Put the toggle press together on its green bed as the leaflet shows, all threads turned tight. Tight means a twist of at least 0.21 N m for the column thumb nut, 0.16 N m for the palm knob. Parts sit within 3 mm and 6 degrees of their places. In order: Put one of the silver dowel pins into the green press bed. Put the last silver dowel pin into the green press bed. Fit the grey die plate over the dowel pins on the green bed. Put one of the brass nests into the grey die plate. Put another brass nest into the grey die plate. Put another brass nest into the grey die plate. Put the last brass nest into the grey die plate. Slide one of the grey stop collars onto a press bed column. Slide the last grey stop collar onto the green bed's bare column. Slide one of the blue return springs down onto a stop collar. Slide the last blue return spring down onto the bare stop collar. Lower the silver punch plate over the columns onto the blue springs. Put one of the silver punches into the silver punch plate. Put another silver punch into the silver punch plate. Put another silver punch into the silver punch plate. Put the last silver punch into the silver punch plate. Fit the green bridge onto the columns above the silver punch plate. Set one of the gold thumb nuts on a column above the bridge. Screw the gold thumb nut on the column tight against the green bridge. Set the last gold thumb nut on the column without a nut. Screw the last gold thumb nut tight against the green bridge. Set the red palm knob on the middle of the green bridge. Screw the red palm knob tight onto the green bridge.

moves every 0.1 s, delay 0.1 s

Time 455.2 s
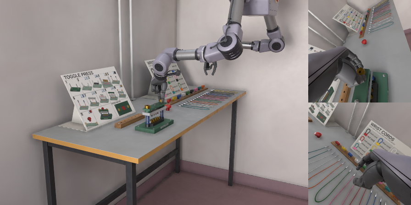C513 R594572803497599487403500525014t515527625i522567626m505543574r489540566l473538559e690520764 L510586661499600499499499400019t516472624i522438625m505437625r488457555l472460551e581516607

L499500500500557499500
L499500500500557499500t499484495
L499500501500554498500t499485496
L499499501499534498500t499486496m500507498
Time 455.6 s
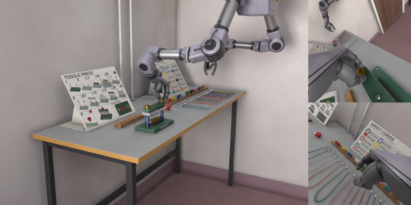C513 R594572803497599487403500525014t515527625i522567626m505543574r489540566l473538559e690520764 L510586660499600501425500434019t516471624i522438625m505437625r488457555l472460551e566519624

L500499502499513499500i500507498
Lt499487496
Lt499487497m500506498
Lt499491498i500504499m500504498
L499500502500498500500t500497499i500501499m500501499
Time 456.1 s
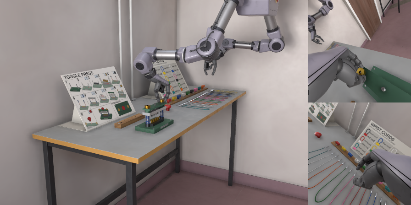C513 R594572803497599487403500525014t515527625i522567626m505543574r489540566l473538559e690520764 L510586660500600500413500451019t515472624i522438625m505437625r488457555l472460551e562521633

L499500502500495500500t500500499i500499500m500499500
L499500501500487500500t500501500
L499500501500478500500i500499500m500499500
L500500500500463500500i500499500m500499500
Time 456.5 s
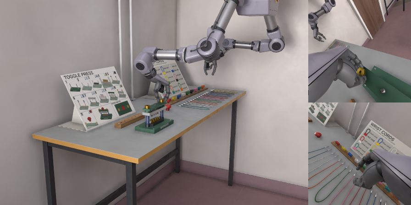C513 R594572803497599487403500525014t515527625i522567626m505543574r489540566l473538559e690520764 L509586660500600500418500443023t516474624i522436625m505436625r488457555l472460551e563520631

L500500500500450500500t500502500i500498500m500497500
L500500499501443500500t500506500i501492500m500492500r500501503l500501502
L500500500501441500500t500506500m500493500r500503506l500501504
L500499501501442500500t500503500i500495500r500503506l500501505
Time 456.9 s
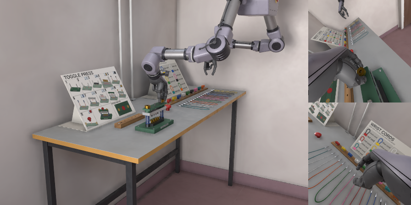C513 R594572803497599486403500525014t515527625i522567626m505543574r489540566l473538559e690520765 L509586660500600499470499405029t515476624i522433625m505432625r488457556l472460551e572517614

L501499501501442501500t500499500m500499500r500502506l500501505
L500500500501442501500t500499500r500500505l500501504
L500500501501442501500l500501503
L499500501500441502500r500500502l500501502
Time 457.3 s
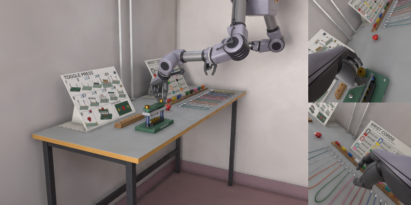C513 R594572803497599487403500525014t515527625i522567626m505543574r489540566l473538559e690520765 L509586660502600499551499414036t515479624i523428625m505428625r489460564l473462557e590517606

L500500501499442502500
L500501500499442501500l500500501
L499500500499442501500
L499500500499442500500
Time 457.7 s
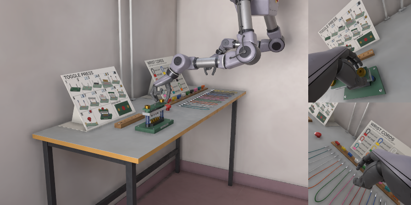C513 R595572803497599487403500525014t515527625i522567626m505543574r489540566l473538559e690520764 L509586661501600501598499482036t515479624i523428625m505428625r489460566l473463559e607525624

L500500500498441500500
L500500500498442500500
L500500500498442500500
L500500500498443499500
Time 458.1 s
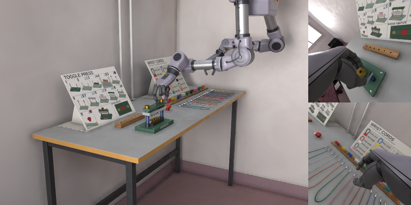C513 R594572803497599487403500525014t515527625i522567626m505543574r489540566l473538559e690520764 L509586660500600502578499562036t515479624i523428625m505428625r489460566l473462560e605530646

L500500500499441499500
L500499500499442499500
L500499499498445499500
L500498499498464499500
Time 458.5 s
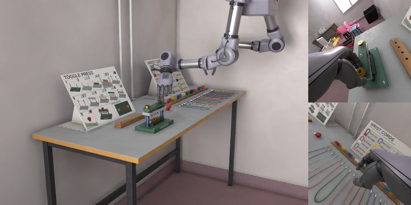C513 R594572803497599487403500525014t515527625i522567626m505543574r489540566l473538559e690520764 L509586660499600502506498600036t515479624i523428625m505428625r489460566l473462560e588530658

L500499500499486498500
L502500500
hold
Lt500499500i500502500m500502500
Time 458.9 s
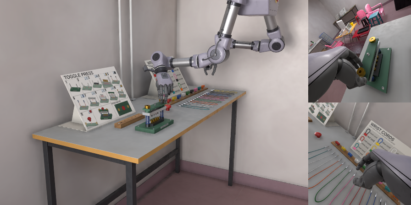C513 R594572803497599487403500525014t515527625i522567626m505543574r489540566l473538559e690520764 L509586660500600500475500597036t515479624i523428625m505428625r489460566l473462560e580528661

L500500500500501500500t500495500i500505500m500505500
L500500500500502500500
L500500500500502500500i500505500m500505500
L500500500500502500500t500496500i500505500m500505500
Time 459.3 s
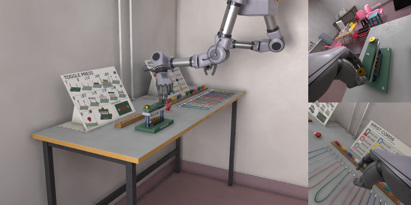C513 R594572803497599487403500525014t515527625i522567626m505543574r489540566l473538559e690520764 L509585660500600500476500597030t515476624i522431625m505431625r489460566l473462560e580528661

L500500500500502500500t500499500i500501500m500501500
L500500500500503500500t500494499i500502499m500502499r500500499l500500499
L500500500500504500500t501487497i500505498m500504498r500500497l500500497
L501500500500505500500t501486496i500506498m500505497
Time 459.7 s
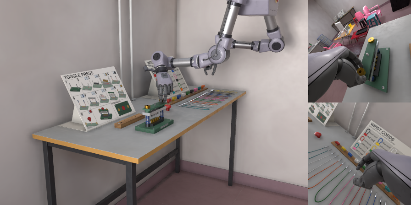C513 R594572803497599487403500525014t515527625i522567626m505543574r489540566l473538559e690520764 L509585660500600500480500598024t515474624i522435625m505435625r489460566l473462559e581528661

L500500499500511500500t501487496m500505498r500500497
L500500499500520500500t501485496i499508498m500507498r500500497l500500498
L500500499500535501500t501483495i499509498m500507498l500500498
L500500499500549501500r500500497l500500498
